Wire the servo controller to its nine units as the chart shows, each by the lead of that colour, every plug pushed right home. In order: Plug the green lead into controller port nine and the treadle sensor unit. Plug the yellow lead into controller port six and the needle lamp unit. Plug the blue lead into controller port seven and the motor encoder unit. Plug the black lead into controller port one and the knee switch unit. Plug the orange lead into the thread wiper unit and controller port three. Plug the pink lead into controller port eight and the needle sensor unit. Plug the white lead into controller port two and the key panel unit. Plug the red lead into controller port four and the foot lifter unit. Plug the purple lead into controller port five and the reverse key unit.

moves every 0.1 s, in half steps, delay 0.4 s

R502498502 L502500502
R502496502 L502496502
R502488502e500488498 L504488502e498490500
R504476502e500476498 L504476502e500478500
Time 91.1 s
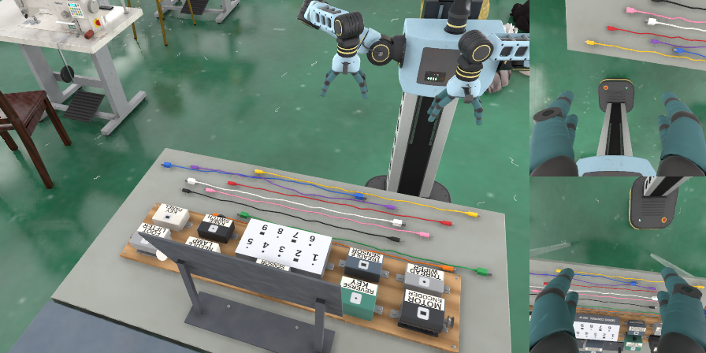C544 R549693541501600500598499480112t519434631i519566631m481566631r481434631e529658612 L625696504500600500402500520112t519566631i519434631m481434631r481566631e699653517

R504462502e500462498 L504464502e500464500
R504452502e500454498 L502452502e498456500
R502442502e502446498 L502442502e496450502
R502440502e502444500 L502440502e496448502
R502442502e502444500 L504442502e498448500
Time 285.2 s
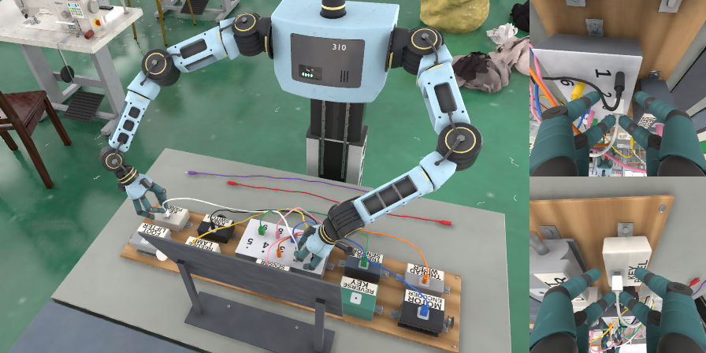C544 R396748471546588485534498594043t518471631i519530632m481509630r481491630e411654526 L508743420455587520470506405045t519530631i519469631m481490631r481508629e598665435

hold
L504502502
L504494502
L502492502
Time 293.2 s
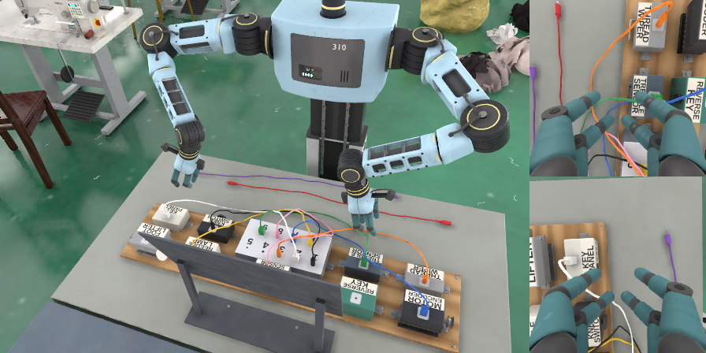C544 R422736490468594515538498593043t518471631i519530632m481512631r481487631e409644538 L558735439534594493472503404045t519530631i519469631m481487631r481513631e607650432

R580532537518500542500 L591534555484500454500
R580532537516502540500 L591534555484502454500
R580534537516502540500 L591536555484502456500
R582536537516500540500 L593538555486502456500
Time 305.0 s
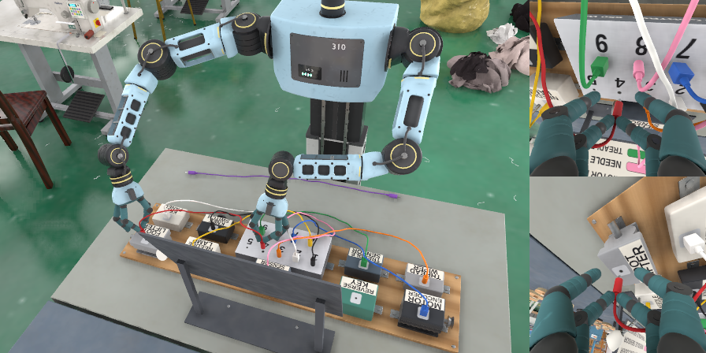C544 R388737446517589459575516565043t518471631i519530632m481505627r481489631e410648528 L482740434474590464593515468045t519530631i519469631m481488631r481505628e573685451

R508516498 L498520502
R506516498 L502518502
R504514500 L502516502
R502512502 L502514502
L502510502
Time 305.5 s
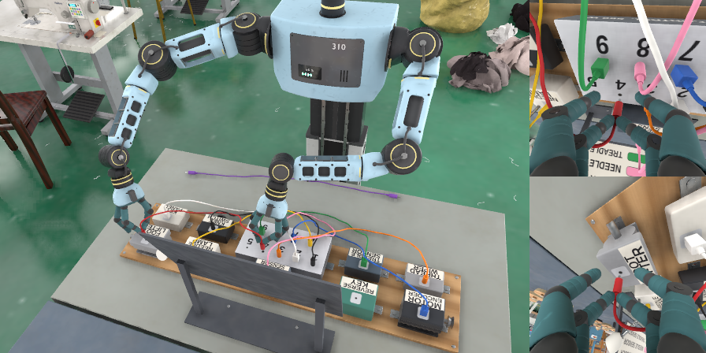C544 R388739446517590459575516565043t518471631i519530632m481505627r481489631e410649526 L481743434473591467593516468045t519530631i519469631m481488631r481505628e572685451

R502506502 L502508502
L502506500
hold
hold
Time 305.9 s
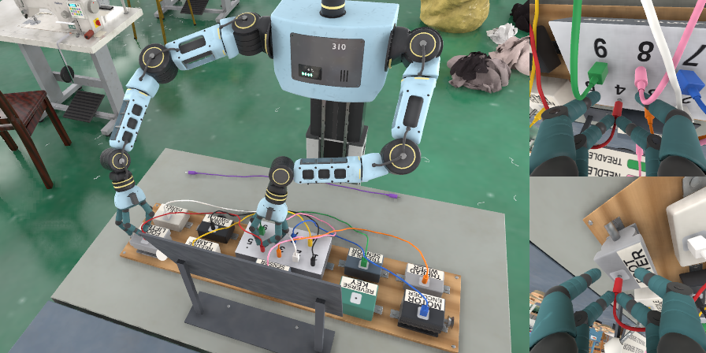C544 R388741446517590459575516565043t518471631i519530632m481505627r481488631e411650525 L481745435473591467593516468045t519530631i519469631m481488631r481505627e572686452

hold
R504508502 L502510500
R502514502 L502516500
R502524502 L502524500
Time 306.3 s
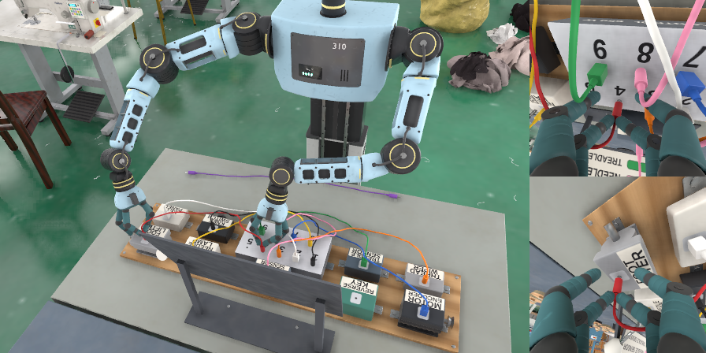C544 R388741446517590459575516565043t518471631i519530632m481505627r481488631e411650525 L481745435473590467593517468045t519530631i519469631m481488631r481505627e572686452

R502532500 L502532500
R502530500 L502530500r500487493
L500524498r500487493
hold
R498520498i500504501 L498520496
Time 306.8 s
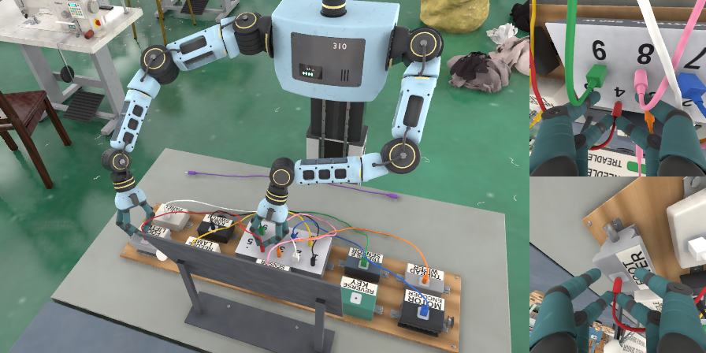C544 R389742446517589458575516565043t518471631i519530632m481504627r481487631e411652524 L481746435472590467593517468045t519530631i519469631m481487631r481504626e572686453

R498512498i500505502 L498510496
R498502498i500506502 L498502496
R500500500 L498500496
L500500498
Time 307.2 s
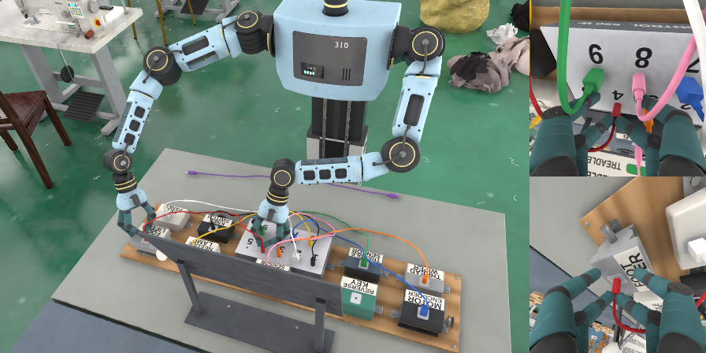C544 R389743446517590459575515564042t518471631i519528630m481504627r481488631e412652523 L482747435473590467593516468043t518529631i519469631m481487631r481504626e571686453

hold
R502502502i500499499
Ri500498499
Lr500486492
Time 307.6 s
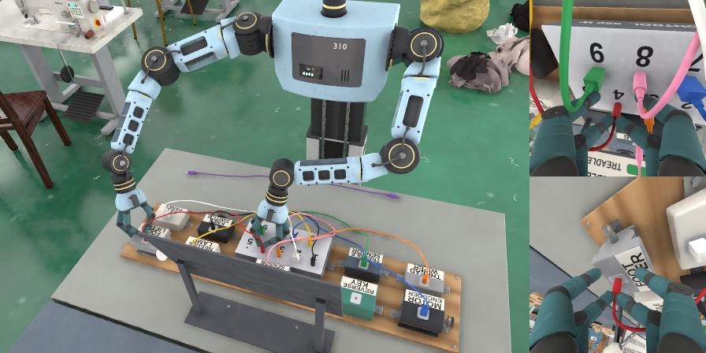C544 R389743446517590460575515565044t518471631i519530631m481505627r481488631e411651524 L481747435474591468593516468044t518530631i519469631m481487631r481504627e572686452

Lm500500501r500507502
Lr500513503
Ri500501500 Lr500514504
Lm500501499r500513503
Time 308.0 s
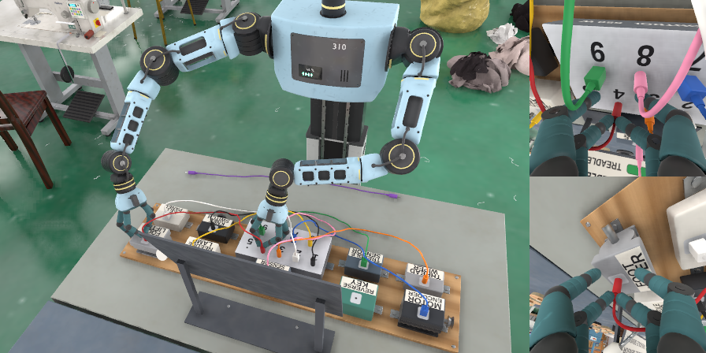C544 R388743446517590459575515565043t518471631i519530631m481505627r481488631e411651524 L481747435473591468593516468044t518530631i519469631m481488631r481504627e572686452

Lm500502498r500502500
Lm500503498r500496499
Lm500504498r500494499
Lr500495499
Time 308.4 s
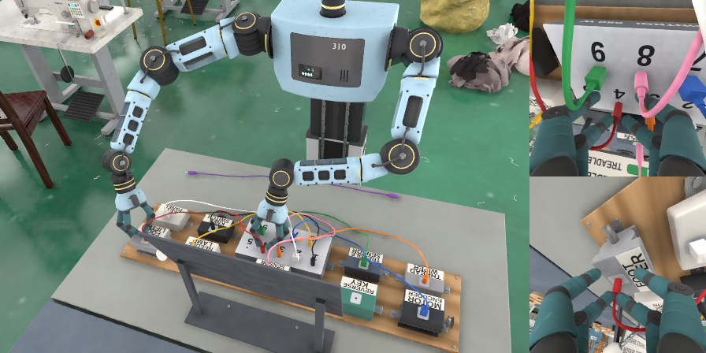C544 R388743446517590459575515565042t518471631i519529630m481505627r481488631e411651524 L481747435473591468593516468045t518530631i519469631m481487632r481517630e572686452

Lm500504499
hold
Lm500504500
Lm500503500
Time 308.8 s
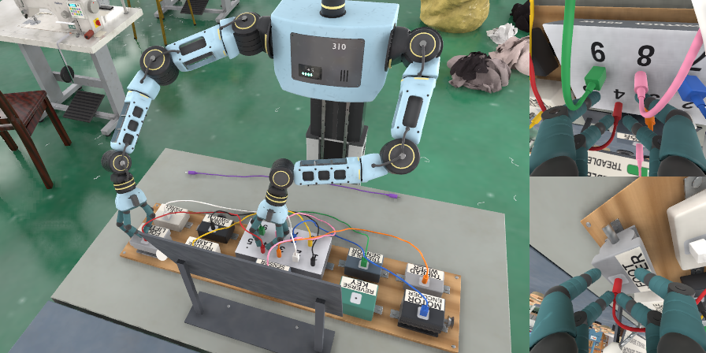C544 R388743446517590459575515565043t518471631i519530630m481505627r481488631e411651524 L481747435473591468593516468045t518530631i519469631m481488631r481513629e572686452

Lm500503500
L504502498500500500500m500502500
hold
Lm500501499
Rm500507502r500500499 Lm500500499
Rm500513504 Lm500500498
Rm500514504
Ri500500501m500515503
Ri500501502m500503500r500501500 L502500500m500501500
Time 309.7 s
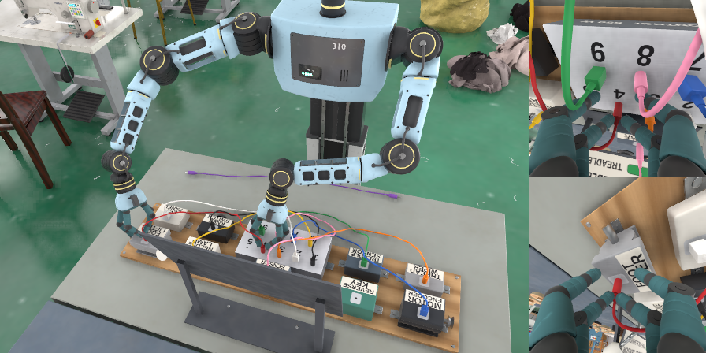C544 R388743446517590459575515565043t518471631i519530630m481505627r481488631e411651524 L481747435473591468593516468045t519530631i519469631m481488631r481512629e572686452

Rm500496499 Lm500502501
Ri500502502m500493498r500502501 Lm500503502
Rm500494499
Ri500503501r500503501 Lm500504501
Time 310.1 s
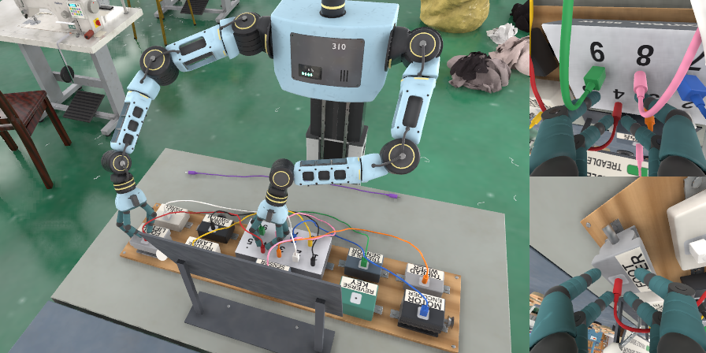C544 R388743446517590459575515565043t518471631i519529630m481518631r481487631e411651524 L481747435473591468593516468044t519530631i519469631m481487630r481512629e572686452

Ri500503500r500503500 Lm500503500
Ri500503499r500503499 Lm500502499
Ri500503499r500502498 Lm500501497
Ri500503498r500501497 Lm500498498
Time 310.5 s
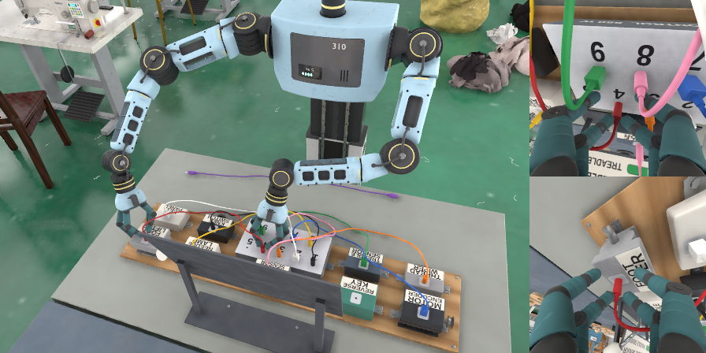C544 R388743446517590460575515565043t518471631i519529632m481514629r481487632e411651524 L481747435473591468593516468044t519530631i519469631m481488632r481512629e572686452

Rr500499498 Lm500496498
R504496502i500502500r500499498 L504498500m500498498
R502480508r500499499 L508478506500502500500m500499499
R498460516500500502500i500500503r500499501 L514452514502504496500m500501501
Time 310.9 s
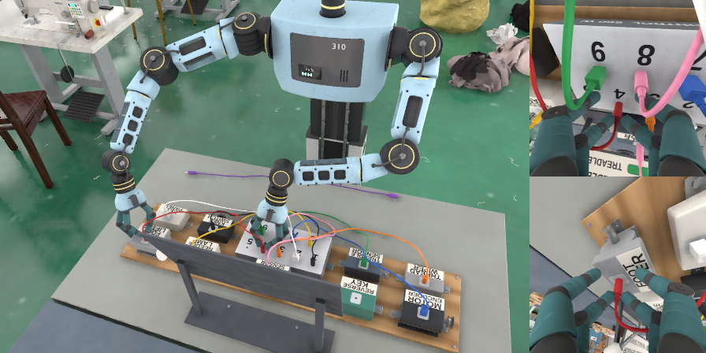C544 R388743446517590459575515565043t518471631i519530630m481512629r481488631e411651524 L481747435473591468593516468044t519530631i519469631m481487631r481512629e572686452

R496434524504498508500i500499502r500500502 L522422522506510488500m500502501
R496418532510496514500i500498501m500500501 L532408528510516480500m500502501r500500501
R500418536516494520500 L542416532512522472500
R506432540520494524500i500499499m500500501r500501500 L550438537514526468500r500500502
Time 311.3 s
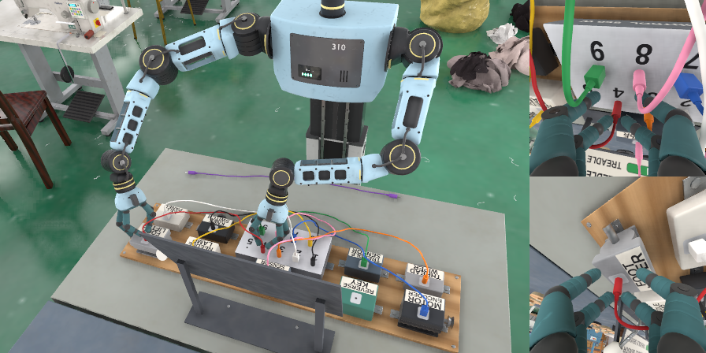C544 R388741446516590459575516565045t518471631i519532631m481512629r481487629e410649526 L482744435473591468593516467044t519530631i519469631m481486630r481512629e573686451

R516454546522492526500m500500501 L560464539516528464500e500476478
R523472554524492528500e498480538 L568480543518528464500
R531488560524492528500 L576488547518526464500
R535500564524492528500 L578490549518526464500
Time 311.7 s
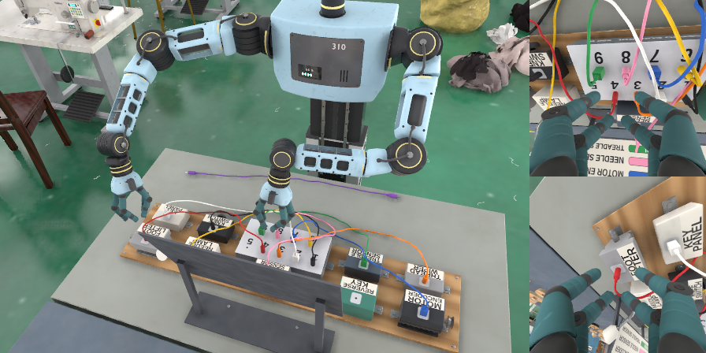C544 R387728453507594467571519568044t518471631i519530632m481512630r481487631e409642536 L489730441483596477590505457044t519530631i519470631m481487631r481512630e574682447

R537506568522492528500 L578494549516528464500
R537510568522492528500 L576498547516528464500
R537510566522494528500 L574504547516528464500e504488488
R539512566524494528500 L574510547518528464500e500474478
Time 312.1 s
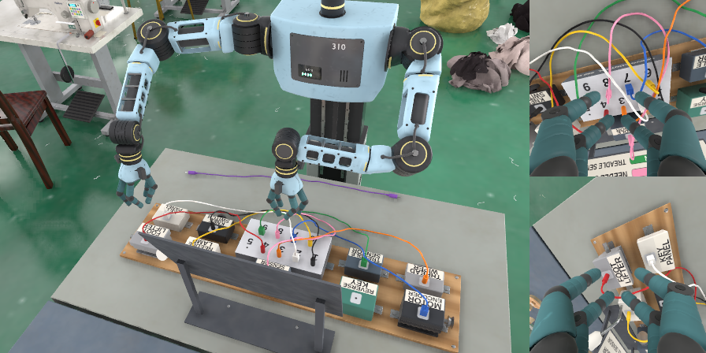C544 R391724463492598480564521574043t518471631i519530631m481513631r481487631e409639543 L501727448500599488582493443044t519530631i519470631m481487631r481512631e576679445

R539512566524494528500 L572518545518528464500e496464474
R539514566524492528500 L572522543518526464500e490462476
R537516566522492528500 L570524543516526464500e484462480
R537520566522492528500 L570526543516526464500e480466484
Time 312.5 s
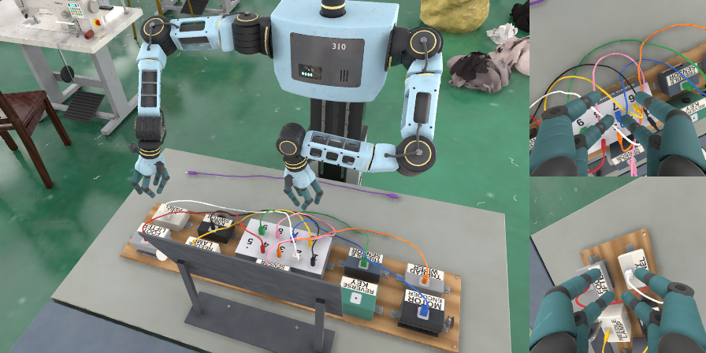C544 R397726475476597491557522579043t518471631i519530631m481513631r481487631e410640549 L514727457519598495568483429044t519530631i519470631m481487631r481512631e578677443

R537522562522492530500 L568528545518528464500e474468488
R537528560524492530500 L568528543518528464500e468470492
R535530558524494528500 L568530543518526466500e464472496
R535532558522494528500e496524452 L568530543516526466500e458476500
